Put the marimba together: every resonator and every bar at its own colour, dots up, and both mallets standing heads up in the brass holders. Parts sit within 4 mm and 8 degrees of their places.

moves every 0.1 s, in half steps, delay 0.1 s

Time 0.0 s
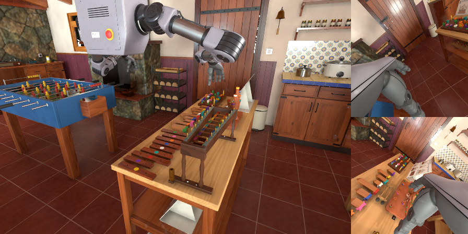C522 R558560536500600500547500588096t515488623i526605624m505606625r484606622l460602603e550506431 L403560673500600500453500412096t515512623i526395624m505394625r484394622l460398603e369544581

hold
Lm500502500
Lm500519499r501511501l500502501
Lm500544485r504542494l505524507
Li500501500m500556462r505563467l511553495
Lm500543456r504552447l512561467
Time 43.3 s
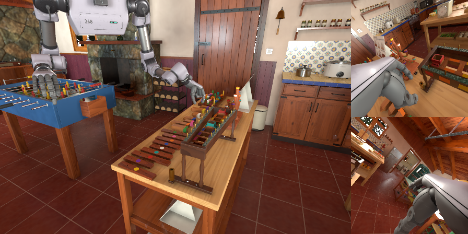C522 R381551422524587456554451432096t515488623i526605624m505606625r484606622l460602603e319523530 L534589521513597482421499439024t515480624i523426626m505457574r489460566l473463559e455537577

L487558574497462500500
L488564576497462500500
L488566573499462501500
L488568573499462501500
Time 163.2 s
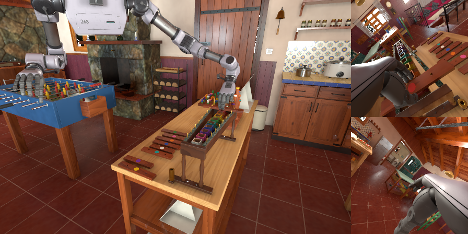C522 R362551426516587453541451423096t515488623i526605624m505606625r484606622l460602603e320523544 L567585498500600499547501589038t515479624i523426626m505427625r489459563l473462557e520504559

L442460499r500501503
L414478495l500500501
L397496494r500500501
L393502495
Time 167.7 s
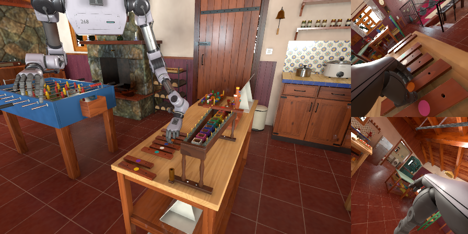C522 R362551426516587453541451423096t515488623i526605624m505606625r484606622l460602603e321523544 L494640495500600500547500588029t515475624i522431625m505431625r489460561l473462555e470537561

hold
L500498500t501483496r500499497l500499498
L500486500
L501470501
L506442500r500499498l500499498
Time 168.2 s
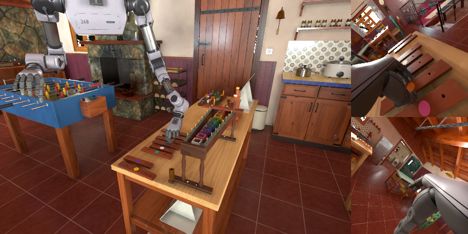C522 R362551426516587453541451423096t515488623i526605624m505606625r484606622l460602603e320523544 L493638495500600500547500588029t514475624i522432625m505431625r488459557l473461553e470536564

L510418499
L514402498
L519394497
L521390497
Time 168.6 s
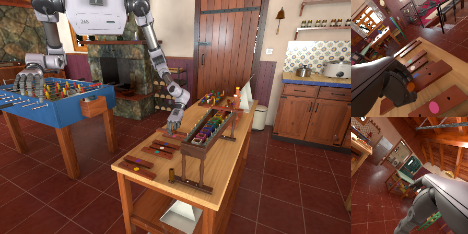C522 R362551426516587453541451423096t515488623i526605624m505606625r484606622l460602603e320523544 L496620495501600500547500588029t514475624i522432625m505431625r488458556l472461551e475530576

L523388498
L528392498
L537396496
L551404494
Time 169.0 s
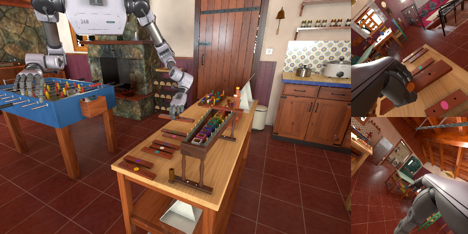C522 R362551426516587453541451423096t515488623i526605624m505606625r484606622l460602603e320523544 L501596494501600500547500588029t514475624i522432625m505431625r488458556l472461551e491517586

L565412492
L580428489
L593446489
L604466489
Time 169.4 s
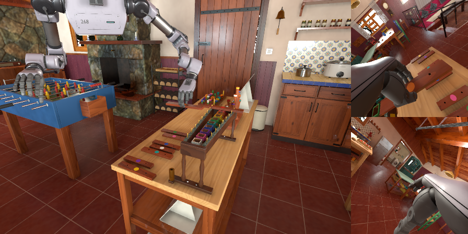C522 R362551426516587453541451423096t515488623i526605624m505606625r484606622l460602603e320523544 L516579492500600500547500588029t514475624i522432625m505431625r488458556l472461551e516492583

L609480489
L612492489
L612498489
L608504488
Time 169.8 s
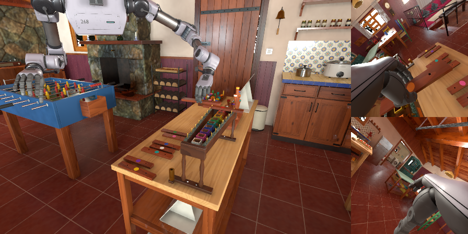C522 R362551426516587453541451423096t515488623i526605624m505606625r484606622l460602603e321523544 L540575490500600500547500588029t514475624i522432625m505431625r488458556l472461551e521493574

L605508488
L583518490t503483496m500508498r500499500l500499499
L557528494
L528530498
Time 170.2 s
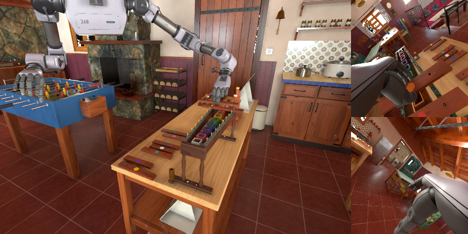C522 R362551426515587453541451423096t515488623i526605624m505606625r484606622l460602603e321523545 L560578487499600499547501588029t515476624i522432625m505431625r488457556l472460551e519504560

L510524499501500499500
L501514501
hold
hold
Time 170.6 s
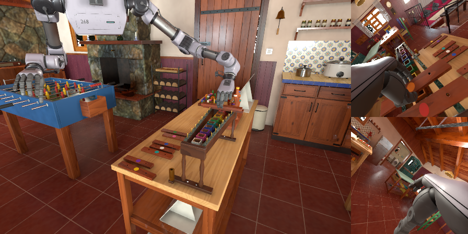C522 R362551426516587453541451423096t515488623i526605624m505606625r484606622l460602603e321523544 L562582487500600500547500588029t515476624i522432626m505432625r488457556l472460550e518507557

hold
hold
L499502499500502500500
L499506499
L497508497500504500500
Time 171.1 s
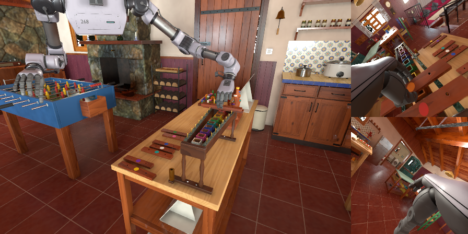C522 R362551426516587453541451423096t515488623i526605624m505606625r484606622l460602603e321523544 L562582487500600500548500588029t515476624i522432626m505432625r488457556l472460550e518508556

L497510500
L499510499
L500510500497500500500
L501508499
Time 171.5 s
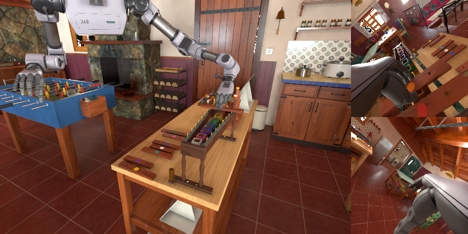C522 R362551426516587453541451423096t515488623i526605624m505606625r484606622l460602603e321523544 L561585487500600499549501587029t515476624i522432626m505432625r488457556l472460550e517509555

L500510500500500500500
L500510500
L500510500
L500510500
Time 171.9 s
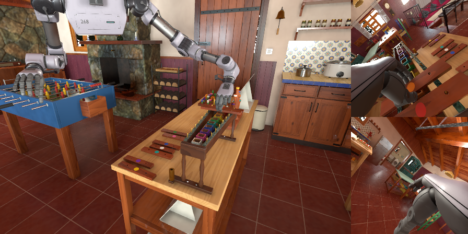C522 R362551426516587453541451423096t515488623i526605624m505606625r484606622l460602603e321523544 L561587487500600499549501587029t515476624i522432626m505432625r488457556l472460550e517510553

L500510500
L500508500
L500506500
L500504500
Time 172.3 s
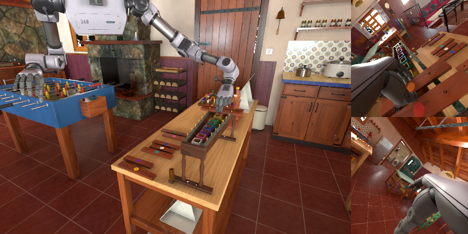C522 R362551426516587453541451423096t515488623i526605624m505606625r484606622l460602603e321523544 L561589487500600499549501587029t515476624i522432625m505432625r488457556l472460550e516511552

L500500500
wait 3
Lt501483496
hold
Lt500485497i499508498m500507498
Lt500493499i500504499m500503499
Lt501500500i500499500m500499500
hold
Lt500501500i500499500m500499500
Li500499500m500499500
Lt500502500i500498500m500498500
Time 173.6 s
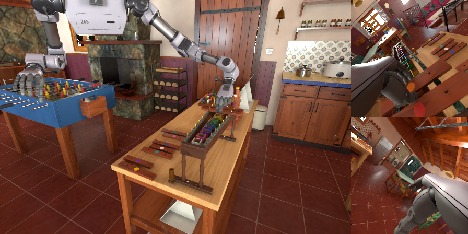C522 R362551426516587453541451423096t515488623i526605624m505606625r484606622l460602603e321523544 L561588487500600499549501587033t515478625i523429626m505429625r488457556l472460550e516511552

Lt500504500i500497500m500497500
hold
Lt500504500
hold
L501494501
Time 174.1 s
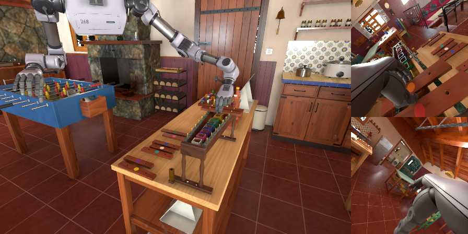C522 R361551426516587453541451423096t515488623i526605624m505606625r484606622l460602603e321523544 L561588487500600499549501587038t515480624i523427626m505427625r488457556l472460550e516511552

L500482503t500504500
L494466500
L483450494t500501500i500499500r500501502l500501501
L460454485t500498500r500501505l500501504
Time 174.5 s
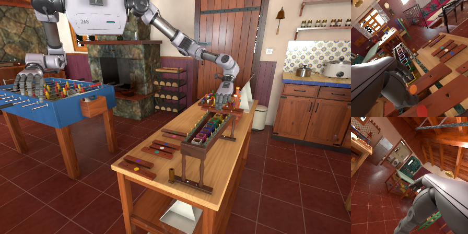C522 R362551426516587453541451423096t515488623i526605624m505606625r484606622l460602603e320523544 L560582486500600499549501587041t515483624i523427626m505427625r488457556l472460550e518507558

L436472480t500498500m500499500r500503507l500501505
L430488480r500502507l500501505
L441492483r500501505l500501504
L459492488r500500503l500501504
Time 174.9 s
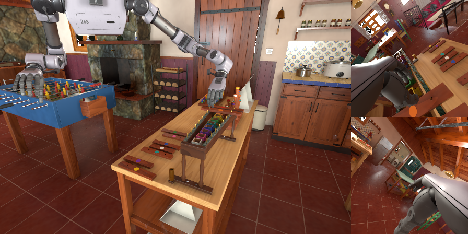C522 R361551426516587453541451423096t515488623i526605624m505606625r484606622l460602603e320523544 L547577483500600500549500587040t515481624i523426626m505426626r489460564l473461556e517505566

L473496492l500501503
Lr500500501
L496500498
L500500500
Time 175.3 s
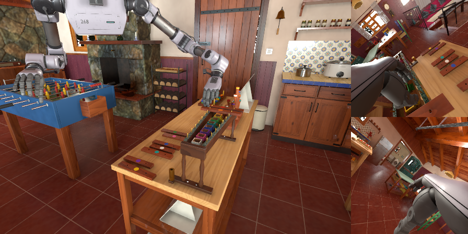C522 R362551426516587453541451423096t515488623i526605624m505606625r484606622l460602603e321523544 L543577482500600499549501587040t515481624i523426626m505426626r489460566l473462559e516505567

hold
hold
B504496500
B512486500
B521473500
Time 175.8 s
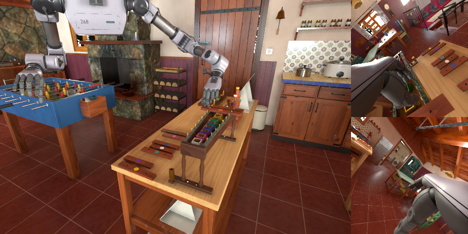C522 R361551424516587453541451423096t515488623i526605624m505606625r484606622l460602603e319523542 L542577480500600499549501587040t515481624i523426626m505426626r489460566l473462559e515505564

B530463501
B535458501
B536456501
B532461500
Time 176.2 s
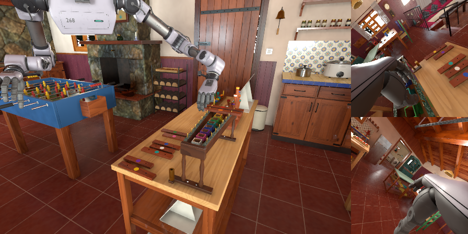C522 R350551404516587452541451423096t515488623i526605624m505606625r484606622l460602603e309523522 L531577460500600499549501587040t515481624i523426626m505426626r489460566l473462559e504505546

B526468500
B516480500
hold
hold
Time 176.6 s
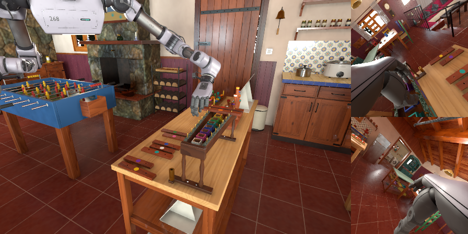C522 R343551393516587453541451423096t515488623i526605624m505606625r484606622l460602603e302523511 L525577449500600499549501587040t515481624i523426626m505426626r489460566l473462559e498505534

hold
hold
hold
hold
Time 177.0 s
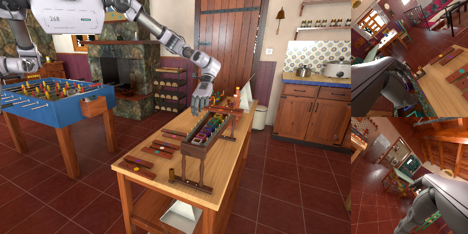C522 R344551394516587453541451423096t515488623i526605624m505606625r484606622l460602603e303523512 L526577450500600499549501587040t515481624i523426626m505426626r489460566l473462559e498505535

L489500497
L473504492
L452516487
L434528479
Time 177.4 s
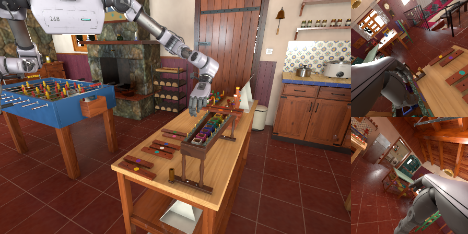C522 R344551394516587453541451423096t515488623i526605624m505606625r484606622l460602603e303523512 L520578448500600499549501587040t515481624i523426626m505426626r489460566l473462559e496508536

L420538475
L415546472500502500500
L412554472
L414556471
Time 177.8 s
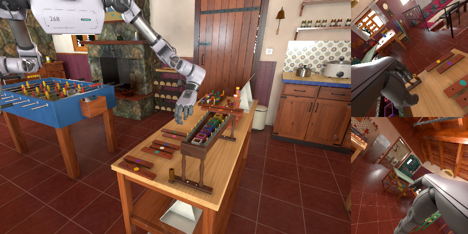C522 R344551394515587453541451423096t515488623i526605624m505606625r484606622l460602603e303523512 L503588443500600499549501587040t515481624i523426626m505426626r489460566l473462559e481523533

L415556472
L416556474
L416558474
L418558475501502499500
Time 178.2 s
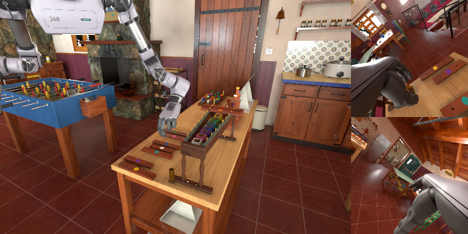C522 R344551394515587453541451423096t515488623i526605624m505606625r484606622l460602603e303523512 L484600437499600499549501587040t515481624i523426626m505426626r489460566l473462559e461535526

L416558474
L416556474
L416556474
L416558474
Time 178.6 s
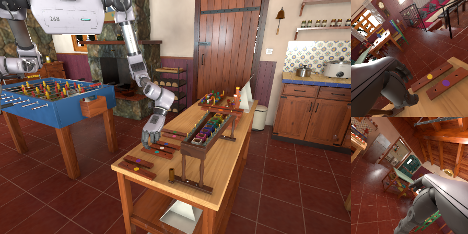C522 R344551394515587453541451423096t515488623i526605624m505606625r484606622l460602603e303523512 L464614431500600500550500587040t515481624i523426626m505426626r489460566l473462559e442541517

L426558475
L439558480
L461552487
L482546495
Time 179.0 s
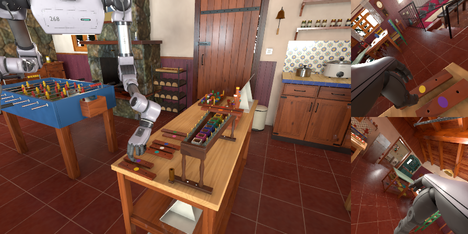C522 R344551394515587453541451423096t515488623i526605624m505606625r484606622l460602603e303523512 L453625427500600500550500587040t515481624i523426626m505426626r489460566l473462559e431542509

L494532500
L497518500
hold
hold
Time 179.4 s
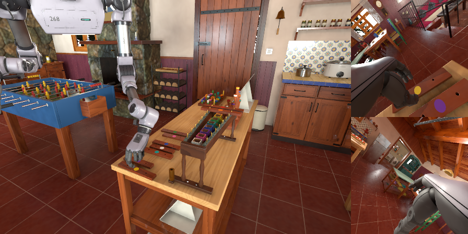C522 R344551394516587453541451423096t515488623i526605624m505606625r484606622l460602603e303523512 L452630427500600500550500587040t515481624i523426626m505426626r489460566l473462559e432542507

hold
L500512500
L500524500
L501534499500502500500
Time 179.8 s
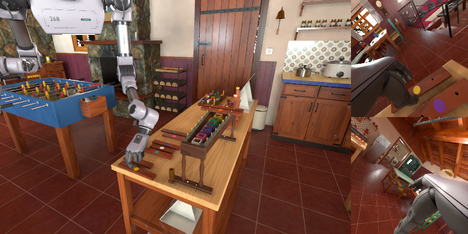C522 R344551394516587453541451423096t515488623i526605624m505606625r484606622l460602603e303523512 L452632427500600500550500587040t515481624i523426626m505426626r489460566l473462559e432542505

L501540499
L500534500
L500522500
L500510500
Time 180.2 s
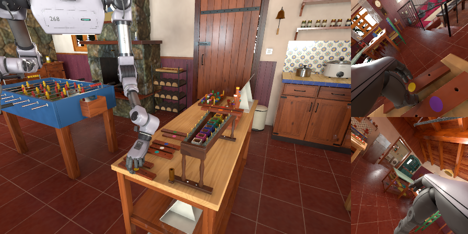C522 R344551394516587453541451423096t515488623i526605624m505606625r484606622l460602603e303523512 L452640427500600500551500586040t515481624i523426626m505426626r489460566l473462559e435541501

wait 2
Lt500498500i500503500m500502500
Lt500495500i499506500m500505500
Lm500505500
Lt500495500i499506500m500505500
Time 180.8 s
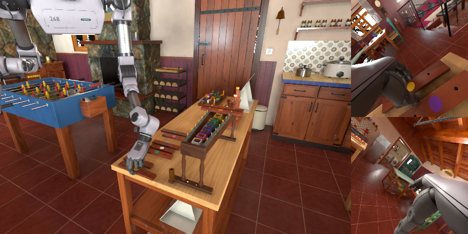C522 R344551394516587453541451423096t515488623i526605624m505606625r484606622l460602603e303523512 L452640427500600500551500586033t515478624i523430626m505430626r489460566l473462559e435541500

Lt500501500i500502500m500506500
Lt500496499i500503499m500502499
Lt501489497i500506498m500504498r500500498l500500498
Lt501481496i499508498m500506497r500500497
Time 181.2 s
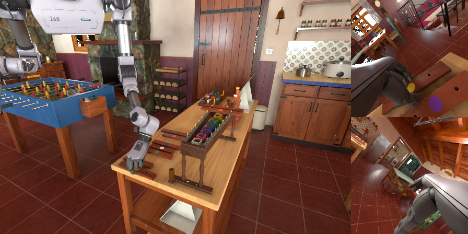C522 R344551394516587453541451423096t515488623i526605624m505606625r484606622l460602603e303523512 L452640427500600500551500586031t515478624i522432626m505432626r489460566l473462559e435541500

Lt501482496l500500497
L500500500i499509498m500508497r500500497
Lr500500497l500500498
Ll500500498
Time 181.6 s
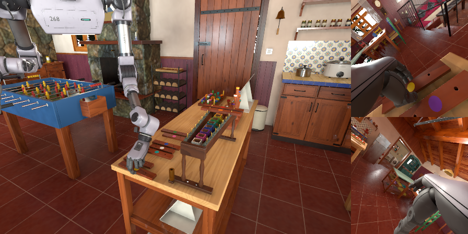C522 R344551394516587453541451423096t515488623i526605624m505606625r484606622l460602603e303523512 L452640427500600500551500586029t515476624i522432626m505432625r489460562l473462556e435541500

Lt502483496r500500497l500500498
L500498500
L500488500r500499497l500499498
L503470500
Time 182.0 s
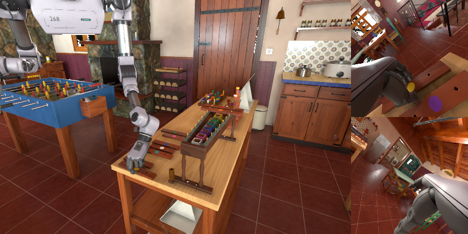C522 R344551394516587453541451423096t515488623i526605624m505606625r484606622l460602603e303523512 L452639427500600500551500586029t515476624i522432626m505432625r488459558l473462554e435541501

L511444501
L520422501r500499499l500499498
L532406503500498500500
L541402503
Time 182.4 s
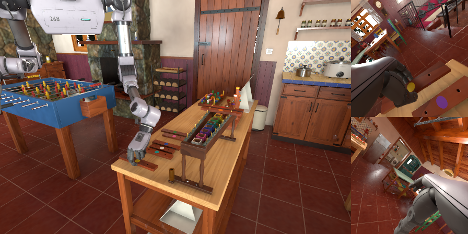C522 R344551394516587453541451423096t515488623i526605624m505606625r484606622l460602603e302523512 L457621427500600500550500587029t515476624i522432626m505432625r488458557l472461551e434542510

L547396503
L547396503
L549398504
L555402504501498501500
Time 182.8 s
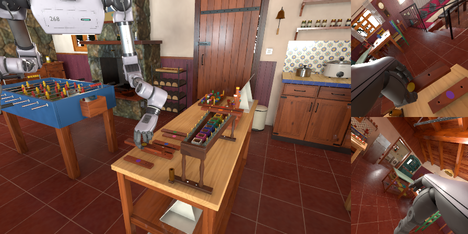C522 R344551394516587453541451423096t515488623i526605624m505606625r484606622l460602603e302523512 L466601428500600500550500587029t515476624i522432626m505432625r488458557l472461551e441541517

L565410506
L573418506
L587428507500498500500
L596444507
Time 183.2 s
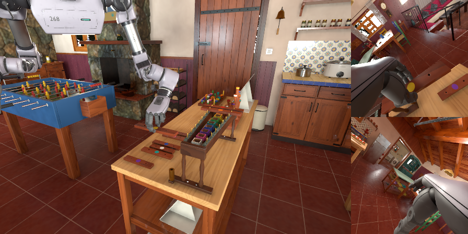C522 R344551394516587453541451423096t515488623i526605624m505606625r484606622l460602603e302523512 L484582429500600500548500587029t515476624i522432626m505432625r488458557l472461551e461536521

L603458509
L606472509
L609486509
L611494509500498500500
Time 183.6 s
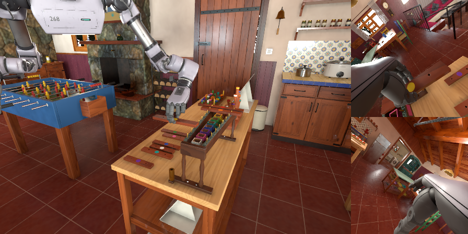C522 R344551394516587453541451423096t515488623i526605624m505606625r484606622l460602603e302523512 L504577431500600500548500588029t515476624i522432626m505432625r488458557l472461551e482525523

L609498509
L603500509
L589500508499498499500
L573498506
